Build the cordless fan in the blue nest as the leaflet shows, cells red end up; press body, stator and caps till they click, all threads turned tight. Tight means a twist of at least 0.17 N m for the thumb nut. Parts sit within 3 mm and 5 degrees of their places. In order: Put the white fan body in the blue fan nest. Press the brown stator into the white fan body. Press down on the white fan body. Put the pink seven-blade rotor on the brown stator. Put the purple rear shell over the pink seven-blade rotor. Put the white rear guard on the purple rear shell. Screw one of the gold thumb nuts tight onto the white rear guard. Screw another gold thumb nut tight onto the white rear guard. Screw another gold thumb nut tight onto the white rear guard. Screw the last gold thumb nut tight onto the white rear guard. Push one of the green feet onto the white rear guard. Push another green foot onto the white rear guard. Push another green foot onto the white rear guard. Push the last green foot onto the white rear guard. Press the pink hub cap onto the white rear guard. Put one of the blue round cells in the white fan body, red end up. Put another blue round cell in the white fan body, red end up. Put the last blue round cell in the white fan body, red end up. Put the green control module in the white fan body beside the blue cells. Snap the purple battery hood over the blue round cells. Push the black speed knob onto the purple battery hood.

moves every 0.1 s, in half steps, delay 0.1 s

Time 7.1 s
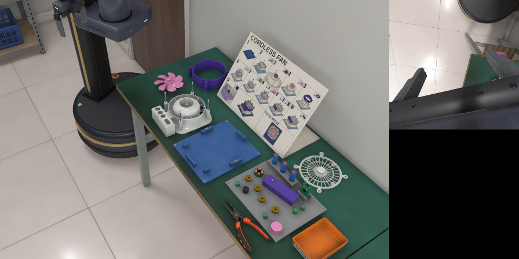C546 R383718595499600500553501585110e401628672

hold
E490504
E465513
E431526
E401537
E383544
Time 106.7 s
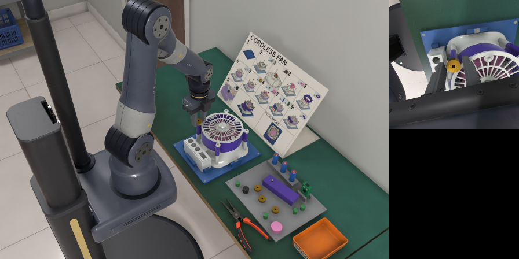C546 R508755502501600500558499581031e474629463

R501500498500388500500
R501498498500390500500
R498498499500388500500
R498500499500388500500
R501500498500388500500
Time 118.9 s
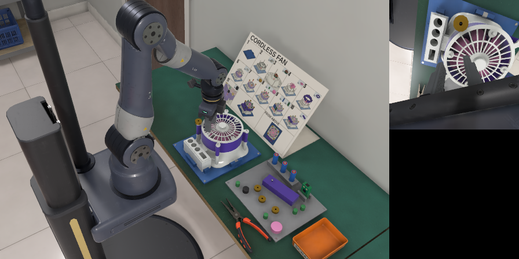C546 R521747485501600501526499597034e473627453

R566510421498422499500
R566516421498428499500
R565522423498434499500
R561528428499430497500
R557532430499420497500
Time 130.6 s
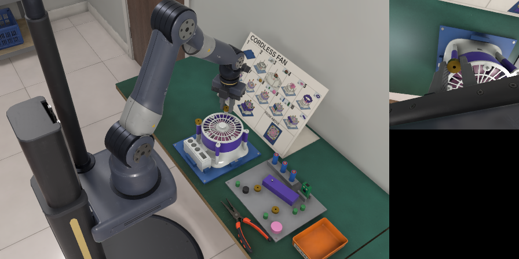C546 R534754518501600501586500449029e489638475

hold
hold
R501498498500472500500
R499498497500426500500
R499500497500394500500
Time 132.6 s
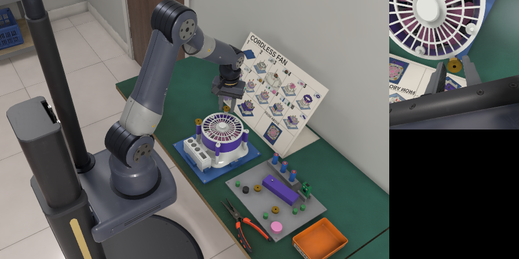C546 R534754518501600500400501510031e489638475

R501500498500384500500
R501500498500384500500
R500500500500382500500
R498498499502382501500
R499498497500384500500
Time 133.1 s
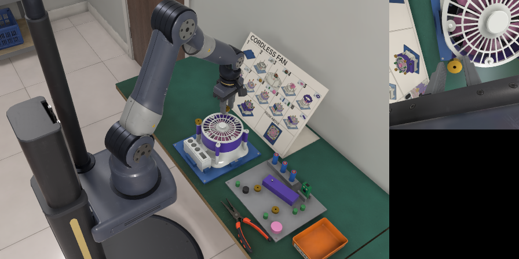C546 R534754518500600500446500416031e489638475

R499498497500384500500
R498498499500382500500
R500500500500382500500
R499500497502408501468
R499498497502456501500
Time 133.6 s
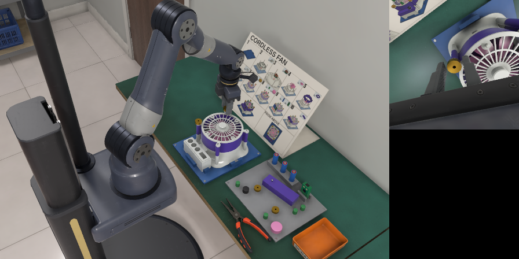C546 R534754518500600500545500411025e490638475

hold
hold
R499498497501528498500
R499498497500574500500
R499498497500606500500
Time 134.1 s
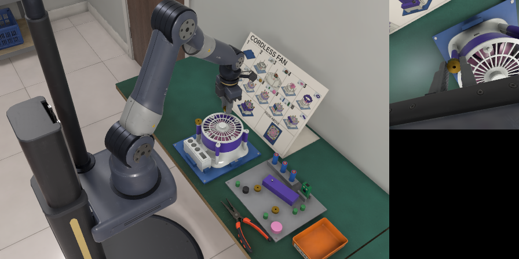C546 R534754518500600500526500403022e489638475

R499498497500616500500
R501498498500616500500
R501498498500618500500
R501498498500618500500
R501498498500618500500
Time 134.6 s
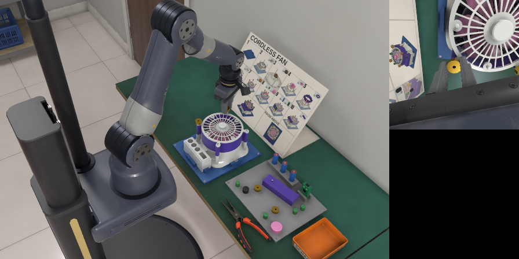C546 R534754518501600501426501433022e489638475

R501498498500618500500
R501498498500618500500
R501498498500618500500
R501498498500618500500
R501498498500618500500
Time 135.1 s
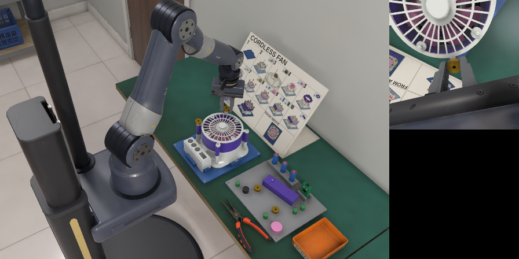C546 R534755518501600500407501537022e489638475

R501498498500618500500
R501498498500618500500
R501498498500618500500
R501498498500618500500
R501498498500618500500
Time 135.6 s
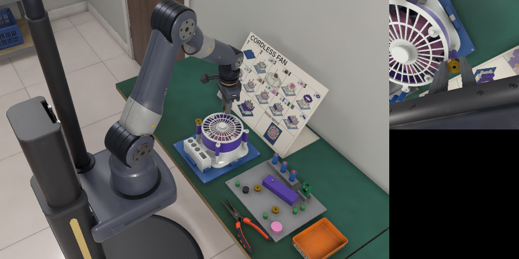C546 R534755518501600500492500600022e489638475

R501498498500616500500
R502498497500616500500
R502498497500616500500
R502498497500618500500
R502498497500620500500
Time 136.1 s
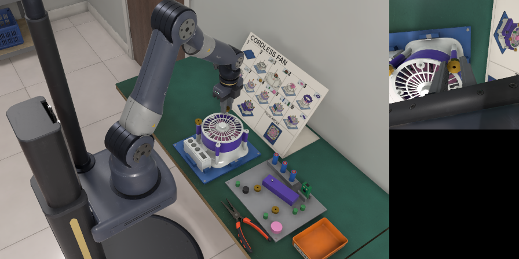C546 R534755518500600500585500552022e489638475

R502498497500618500500
R502498497500616500500
R502498497500616500500
R502498497500590500500
R499498497500544500500
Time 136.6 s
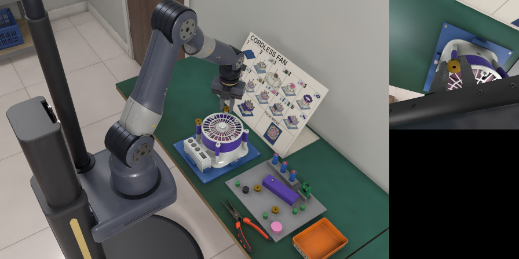C546 R534755518500600500588500453022e490638475

hold
R499498497500502500500
hold
hold
R500498496500498500510
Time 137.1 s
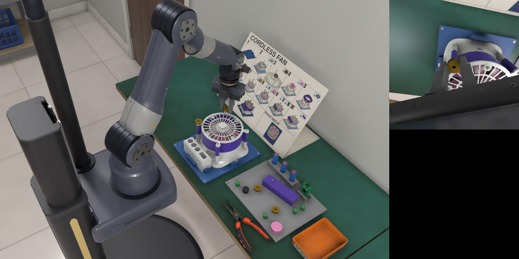C546 R534755518500600500586500449022e489638475

R500498496500498500509
R501498498500500500500
R500498500
R498498499500476500500
R498498499500430500500
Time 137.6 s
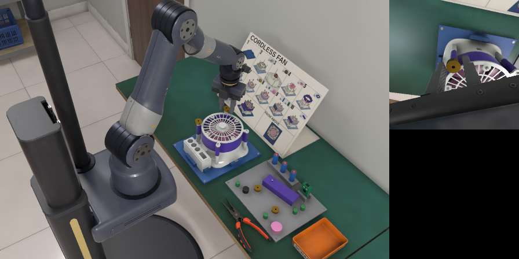C546 R534754518500600500590500455031e489638475

R499500497500398500500
R499500497500388500500
R499500497500388500500
R500498500502388501500
R500498500502390501500
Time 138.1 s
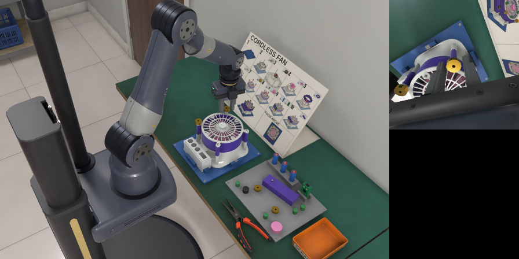C546 R534754518500600500585500552031e489638475

R499498497500388500500
R499500497500388500500
R498500499500388500500
R501498498500388500500
R501498498500386500500
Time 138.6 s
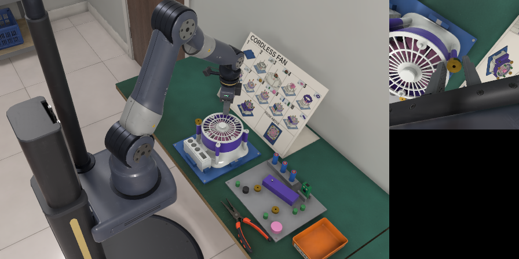C546 R534754518501600500497500600031e489638475

R501498498502388501500
R498500499502388501500
R498498499500388500500
R498498499501388498500
R499498497501388498500
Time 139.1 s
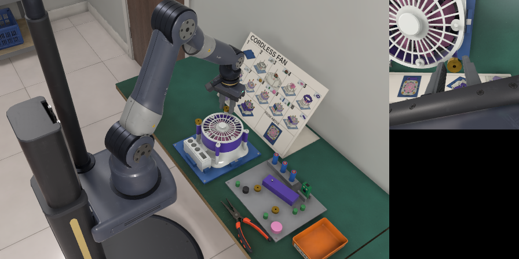C546 R534754518501600500411500546031e489638475

R499500497500388500500
R501500498500388500500
R501500498500388500500
R498498499500390500500
R498498499500388500500
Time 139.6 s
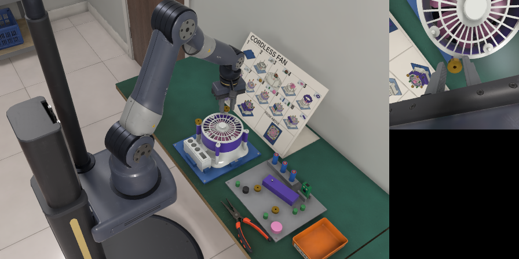C546 R534755518500600500416500445031e489638475

R501498498500388500500
R501498498500388500500
R498500499500388500500
R498500499501388498500
R499500497502414501469
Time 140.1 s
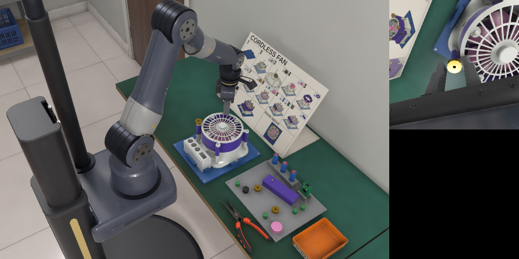C546 R534755518501600500507500400031e489638475

R499498497502458501500
hold
hold
R499498497500526500500
R499498497500570500500
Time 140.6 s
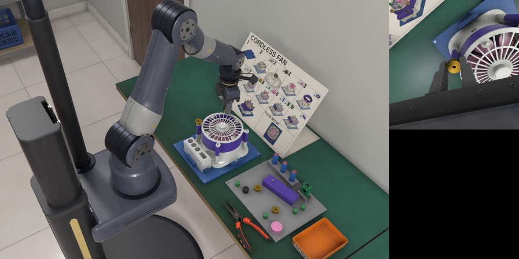C546 R534755518500600501518500402022e490638475

R499498497500602500500
R499498497498612499500
R499498497498610499500
R501498498500612500500
R501498498500612500500
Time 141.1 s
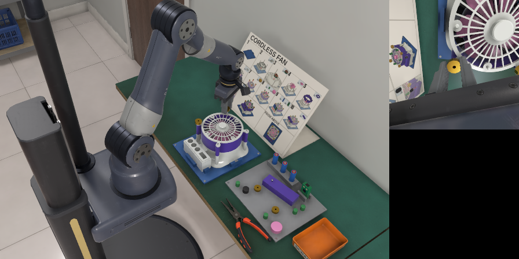C546 R534755518501600500426501433022e489638475

R501498498500612500500
R500498500500614500500
R501498498500612500500
R501498498500610500500
R501498498500612500500
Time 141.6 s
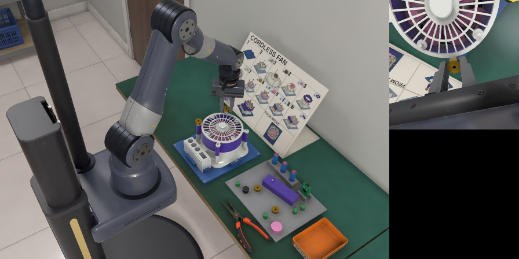C546 R534755518501600500405501531022e489638475

R501498498500612500500
R501498498500612500500
R503498499500612500500
R503498499500612500500
R503498499500612500500
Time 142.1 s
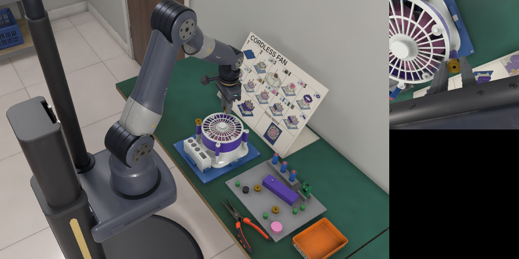C546 R534755518501600500480500598022e489638475

R501498498500612500500
R502498497500612500500
R502498497500612500500
R502498497500612500500
R502498497500612500500
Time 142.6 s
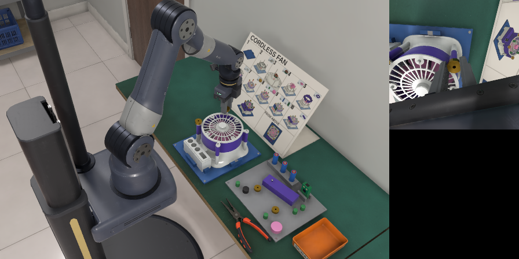C546 R534755518501600500576499565022e489638475

R502498497500610500500
R502498497500610500500
R502498497500612500500
R502498497500614500500
R501498496500588500500
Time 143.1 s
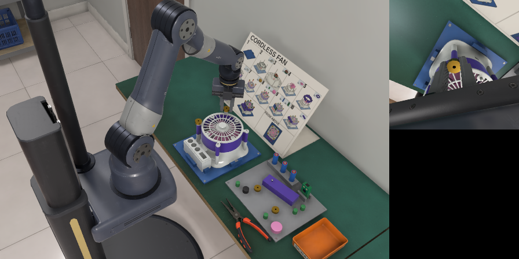C546 R534755518501600500594499465022e489638475

R501498496500540500500
R501498496500510500500
hold
hold
R499498497
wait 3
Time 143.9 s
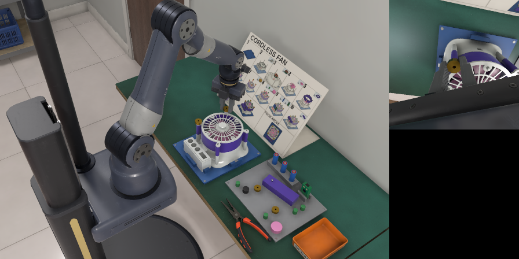C546 R534755518501600500586500449022e489638475

R499498497500500500500
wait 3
R499498497500500500510
R499498497500500500509
hold
hold
R500500500500488500500
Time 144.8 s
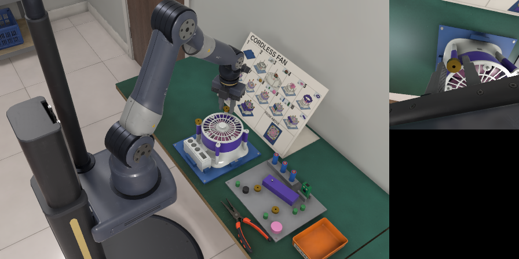C546 R534755518501600500586500449031e489638475

R501498498500448500500
R499498497500408500500
R499498497500392500500
R499500497500388500500
R501500498500388500500
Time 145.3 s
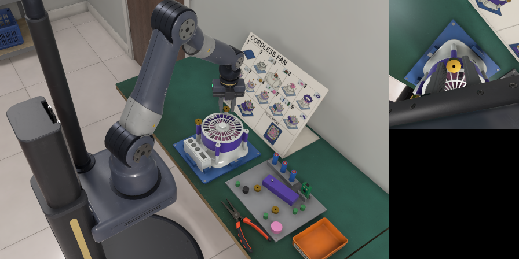C546 R534755518501600500597499525031e489638475

R498498499500388500500
R498498499500388500500
R499498497500390500500
R501500498500388500500
R501500498500388500500
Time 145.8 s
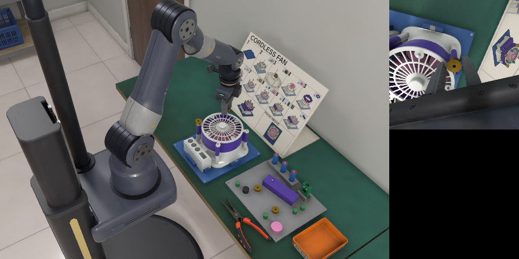C546 R534755518501600500526500597031e489638475

R500498500500388500500
R498498499500388500500
R498498499500386500500
R499500497500388500500
R501500498500388500500
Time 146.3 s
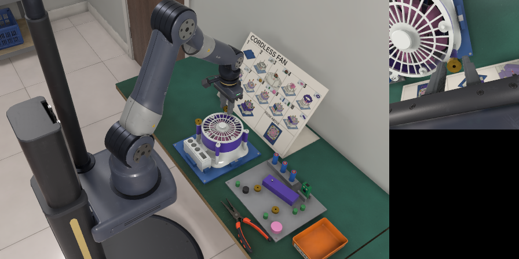C546 R534755518501600500428501570031e489638475

R501498498500388500500
R498498499500388500500
R498498499500390500500
R499500497500390500500
R501500498500388500500
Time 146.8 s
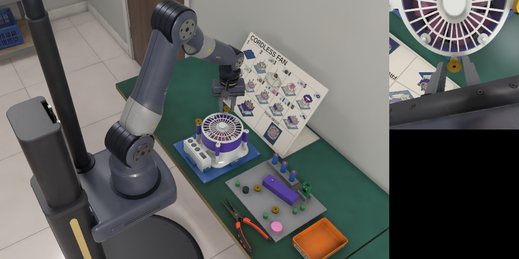C546 R534755518501600500404501472031e489638475

R501498498500388500500
R498498499500388500500
R498498499500388500500
R499500497500388500500
R499500497500390500500
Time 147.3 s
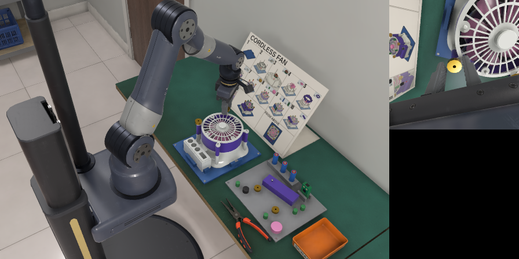C546 R534755518500600500477500403031e490638475

R499498497500398500469
R498498499500438500500
hold
R499500497502498501500
R499500497502510501500
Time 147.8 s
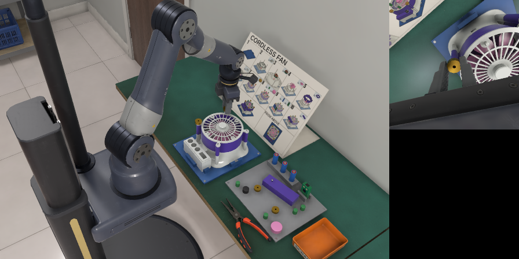C546 R534755518500600500525500403022e490638475

R499500497500552500500
R499500497500592500500
R499500497500608500500
R499500497500612500500
R501500498500612500500
